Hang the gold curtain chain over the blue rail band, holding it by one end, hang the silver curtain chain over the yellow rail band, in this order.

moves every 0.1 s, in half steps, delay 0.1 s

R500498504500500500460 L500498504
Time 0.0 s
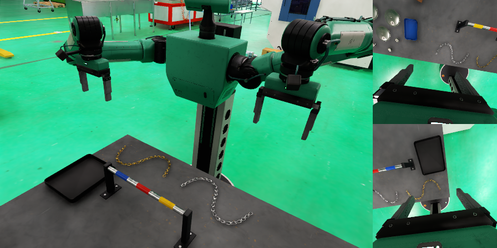C530 R428593446501600500417500556110e386577520 L562578380500600499418500557110e634531440

R502510510500498500460e497498507
R507530519500494500460e489496519
R513552530500492500462e482490534 L498496504
R519570540498488499500e478482543
R523584546500486500500e478478547
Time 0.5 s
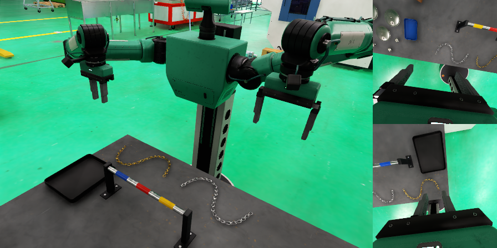C530 R430601450500600500415500552036e384575525 L562578380500600500418500557110e634531440

R524588548500484500500e482488540
R524592548500486500500 L501500503
R523592546500486500500
R521596545500488500500
R518596541500488500500
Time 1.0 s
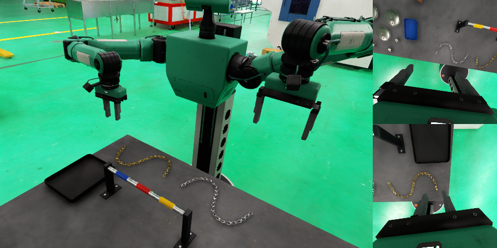C530 R436625462499600500409499541036e379577535 L562578380500600500418500557110e634531440

R516596536500490500500
R516598532500492500500
R513596528500494500500
R510588522
R506570516498498499500
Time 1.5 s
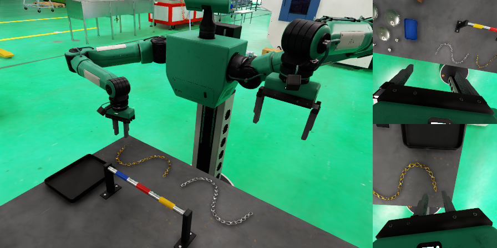C530 R441651470499600500406499534036e378591539 L562578380500600500418500557110e634531440

R504550511e504520502
R502528505
R499510502500500500500
hold
hold
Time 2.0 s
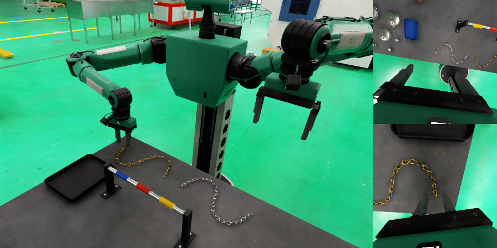C530 R441661472500600500406500533036e378596540 L562578380500600500418500557110e634530440

hold
hold
R500498504
hold
R500498504
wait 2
R499498502
R498500504
R499506506
R501510507
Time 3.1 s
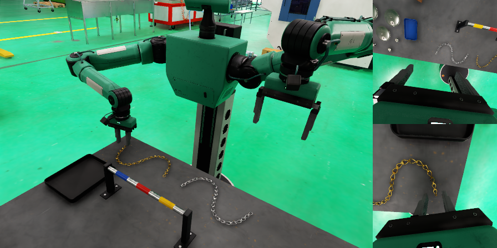C530 R441660472500600500406500533036e378596540 L562578380500600500418500557110e634530440

R501510507
R501510507500502500500
R502510505
R500510504
R499510502
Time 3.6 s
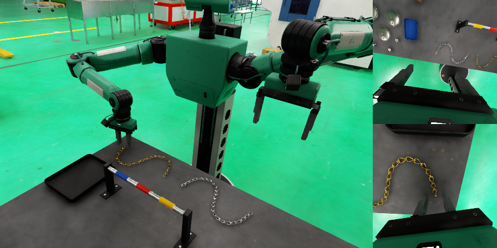C530 R442663473500600500406500534036e378598541 L562578380500600500418500557110e634530440

R499510502
R499510502
R499510502
R499510502
R501510503
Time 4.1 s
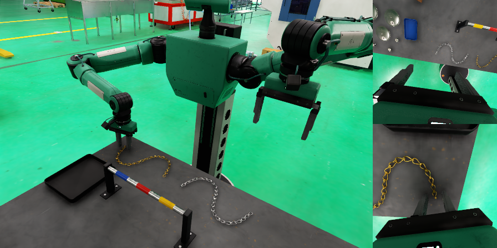C530 R441666473500600500406500534036e378599541 L562578380500600500418500557110e634530440

R501510503
R499498502
hold
hold
hold
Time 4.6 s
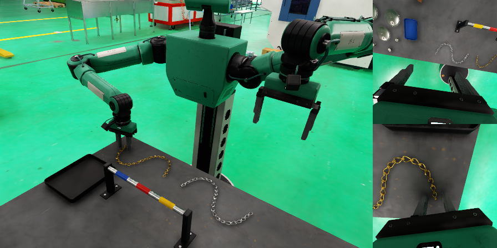C530 R441667473500600500406500534036e378600541 L562578380500600500418500557110e634530440

hold
hold
R501500503500500500464
hold
hold
R498498504
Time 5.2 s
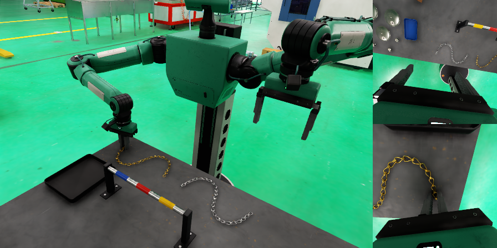C530 R442667473500600500406500534007e378600540 L562578380500600500418500557110e634530440

hold
hold
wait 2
R503476497
R509448491498500499500
R517420482
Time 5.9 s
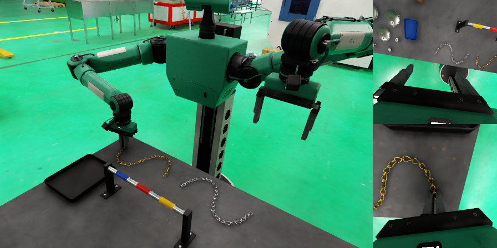C530 R442666473500600500406500534007e378599540 L562578380500600500418500557110e634530440

R524406472497498501500
R530398463495498502500
R537400458492500503500
R542404453492500503500
R546406448490498502500
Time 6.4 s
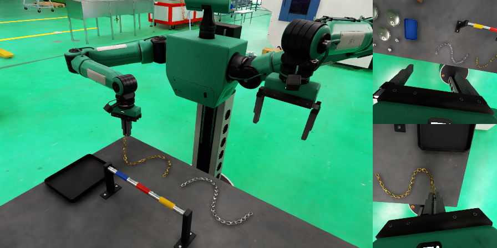C530 R448642464499600496406500533007e381588530 L562578380500600500418500557110e634530440

R547408447489498504500
R547408447488498503500
R546408448488498503500e541444444
R546406448488498503500e544440448
R546406448489498504500
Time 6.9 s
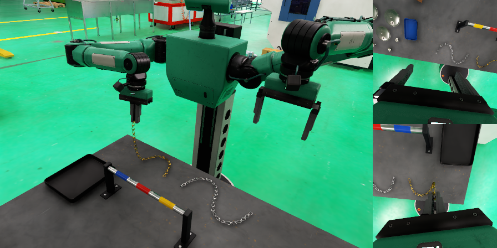C530 R461618450496599487405500532007e390575515 L562578380500600500418500557110e634530440

R543406449489498504500
R539404450488498503500
R533400453486498502500
R525396456486498502500
R517392457487500505500
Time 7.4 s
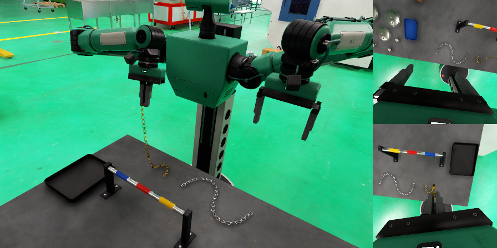C530 R471593436493597477405500530007e402560504 L562578380500600500418500557110e634530440

R511390461487500505500
R505388465487498505500
R496388470485498504500
R489386471485500504500
R484386473485500504500
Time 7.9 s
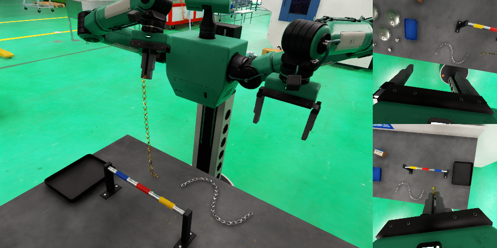C530 R474565425490594466404500529007e412544501 L562578380500600500418500557110e634530440

R479388473487500505500
R475392469487500505500
R469396462488498503500
R460412448488498503500
R451432435488500503500
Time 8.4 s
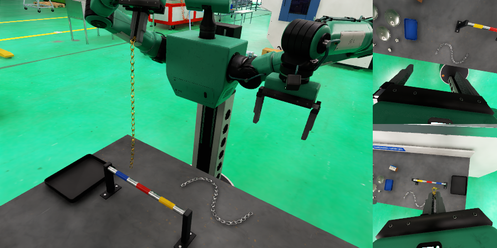C530 R468536416487589456404500528007e421531503 L562578380500600500418500557110e634530440

R442462425
R440490420495500502500
R442524420495500502500
R446552426
R453576441
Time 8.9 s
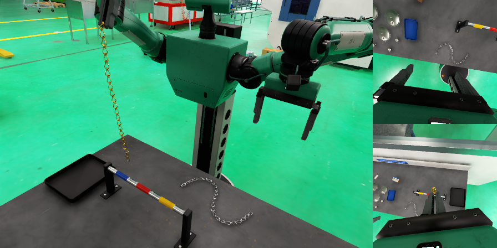C530 R455529396486586451404501528007e432529498 L562578380500600500418500557110e634530440

R463592452497500501500
R470604464
R478606472
R481598478
R485586480
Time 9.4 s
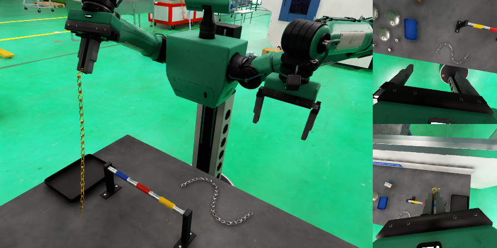C530 R445553383485585449404500528007e427542493 L562578380500600500418500557110e634530440

R489564486
R491544491
R494520499
hold
hold
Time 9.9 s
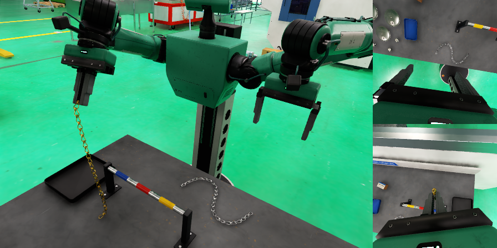C530 R443568378486585449404501528007e423551491 L562578380500600500418500557110e634530440

R500498504
hold
hold
R508512517503502499500
R519528531507504499500
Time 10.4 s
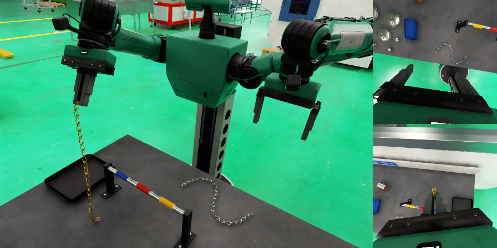C530 R443568378486585449404501528007e423551491 L562578380500600500418500557110e634530440

R531548547510508498500
R541560559513510495500
R548570568516510494500
R552574574519510493500
R555570581519510493500e481536502
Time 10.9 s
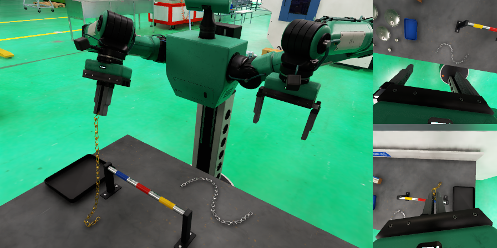C530 R451582390485590459406500535007e417555493 L562578380500600500418500557110e634530440

R561562588519512491500
R565550592519512491500
R566542595519512491500
R567536597519512491500
R568538595520512490500
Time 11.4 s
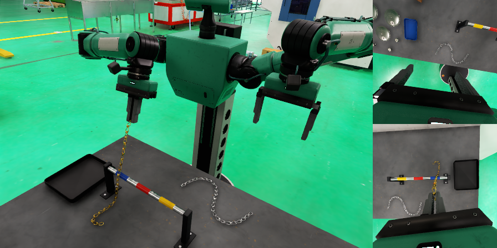C530 R467597412488596475410500544007e412561495 L562578380500600500418500557110e634530440

R563552588518510489500
R558568580516510490500
R547586566515510491500
R537598553515510491500
R525606536513508491500
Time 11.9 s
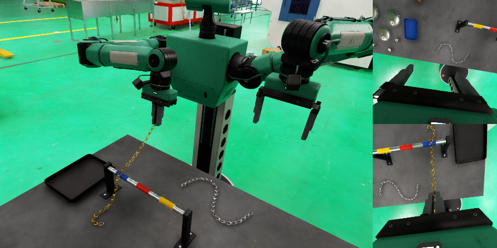C530 R482613434494599491415499553007e411570494 L562578380500600500418500557110e634530440

R511610518510506493500
R496612498507504494500
R484610482
R472602465501502498500
R464594455
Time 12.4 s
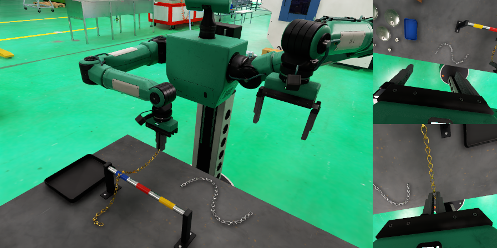C530 R484642436499600500418499557007e411588493 L562578380500600500418500557110e634530440

R463584452
R467572456
R475552469
R481534478
R490516489
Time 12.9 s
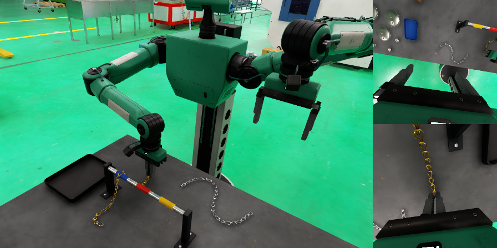C530 R476663424499600500418499557007e413598493 L562578380500600500418500557110e634530440

R496504498500500500500
hold
hold
hold
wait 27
R499498502500500500519 L511514514500502500460
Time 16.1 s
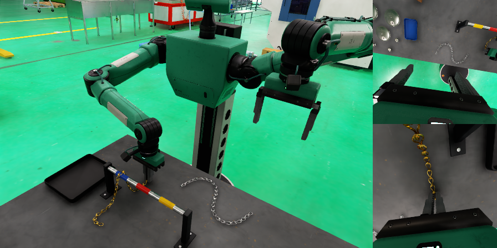C530 R475666423499600500418499557007e414599493 L562578380500600500418500557110e634530440

R499494502500500500529 L526532525500504500460
R501474503 L543552535500508500460
R501450507498500499540 L552564544500510500460
R494424517498500499540 L556574550500510500469
R489412528500500500540 L551574548500510500500
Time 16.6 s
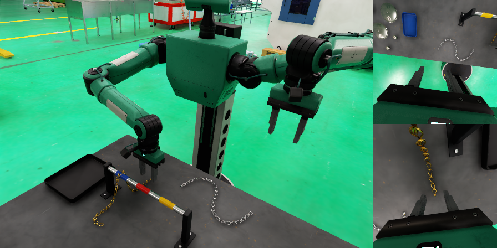C530 R475661423499600500418500557057e413597493 L570588386500600500421500561045e645542442

R487426534500500500534 L536562536500510500500
R489452534 L524548524501508498500
R487466534 L516540518501506498500
R487466534e490494508 L513538519501506498500e489654477
R485462542e474488523 L511552518500508500500e488624492
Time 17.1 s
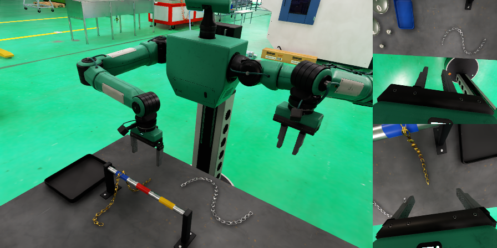C530 R472645431500600499418500557110e406588497 L579604394499600499425500567036e654577442

R478456562 L511580518501510498500e503580517
R475454574 L496592514501512498500e510528520
R478462567 L476596504501514498500e513470510
R484474543 L460592490500514500500e504410491
R493488521 L453590483500512500500e488352474
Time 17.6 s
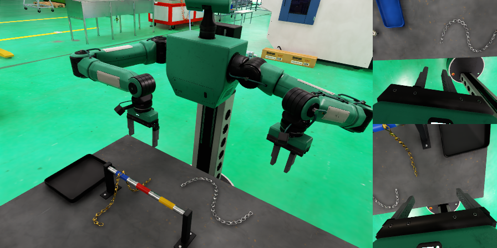C530 R467634445500600499418500557110e396584507 L578625397500600500432500574036e655595443

L452586480500508500500e458322457
L455584479497506501500
L455588483499506502500
L462584487499506502500
L472572489e431470448
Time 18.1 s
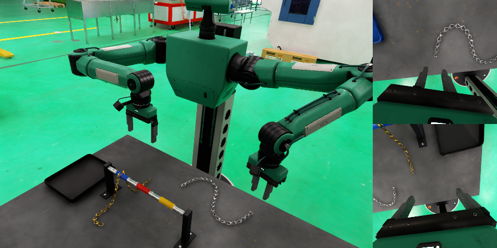C530 R466633447500600500418500557110e395583508 L566649391501600500439500579036e643560432

L481552493e449482463
L489532495e467494476
L496514500e484502488
Le493496497
L499496502
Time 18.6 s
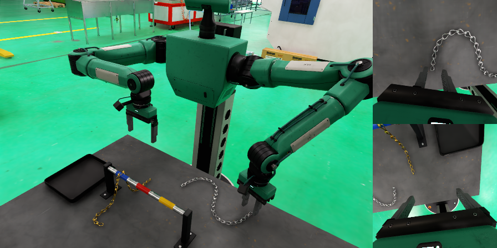C530 R466633447500600500418500557110e395583508 L561662389501600500440500580036e632556424

hold
L500498500
L501502498500498500500
L500506496500496500500
L500508496500496500500
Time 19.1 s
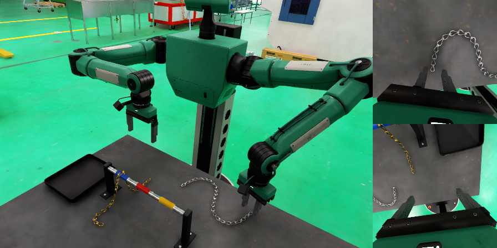C530 R466633447500600500418500557110e395583508 L561662389500600500440500580036e631556424

L499508497500496500500
L499506497
L500506496499496502500
L499506497
L500508500
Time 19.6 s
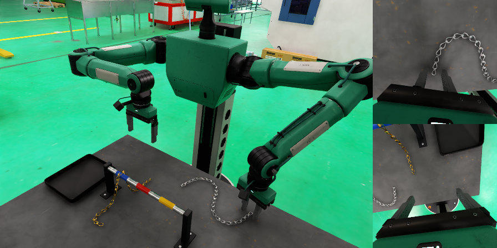C530 R466633447500600500418500557110e395583508 L561665387500600500437500578036e629556422

L499508502
L501508503
L499498502
hold
hold
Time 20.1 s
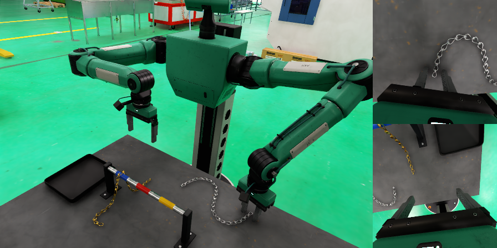C530 R466633447500600500418500557110e395583508 L561667387500600500437500578036e629557421

L500498504
hold
hold
L500498504500500500464
hold
hold
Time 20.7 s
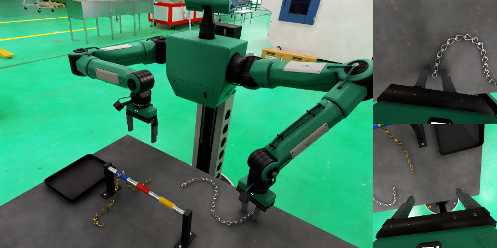C530 R466633447500600500418500557110e395583508 L561667386500600500437500578023e629557422

hold
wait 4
L500496504
hold
hold
L499496502
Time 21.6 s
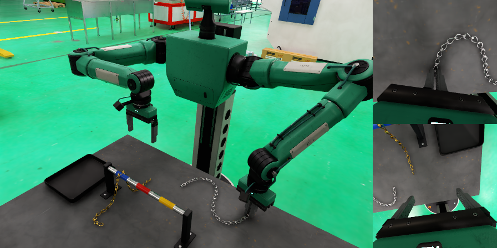C530 R466633447500600500418500557110e395583508 L561666387499600500437500578006e629557422

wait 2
L496480505
L490458507
L481430509498498499500
L471408511497498501500
L460396515496496505500
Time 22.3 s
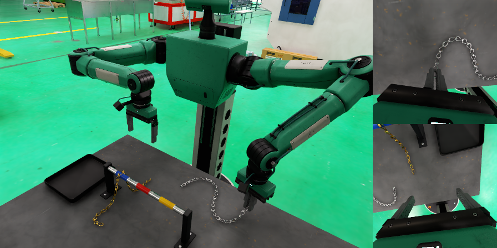C530 R466633447500600500418500557110e395583508 L558656388499600499436500577006e630554424

L453396520495494506500
L448400522494492508500
L441404523491490509500
L438404524490490511500
L437404526489490510500
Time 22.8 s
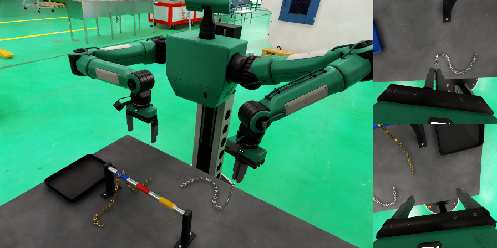C530 R466633447500600500418500557110e395583508 L545630392493599492431500573006e631544428

L437404526489490510500
L438404524489490510500
L439404522488490512500
L442404521488490512500
L444400516488490512500
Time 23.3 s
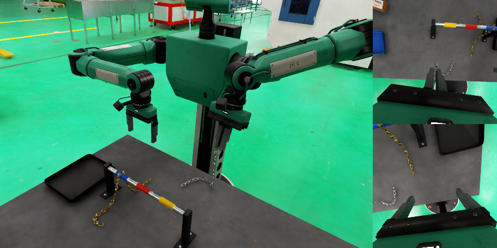C530 R466633447500600500418500557110e395583508 L528605398484597481425501566006e625531432

L447396511488490512500e472456518
L451394506486492511500e474460519
L456392500486494511500
L461390493486494511500
L464388488484494510500
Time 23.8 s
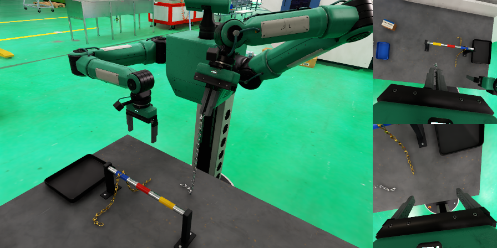C530 R466633447500600500418500557110e395583508 L516578400476592468420500560006e620519438

L468388483484494510500
L472386478484496510500
L477386474484496510500
L478386472484496510500e479490497
L475392464484496510500e474498486
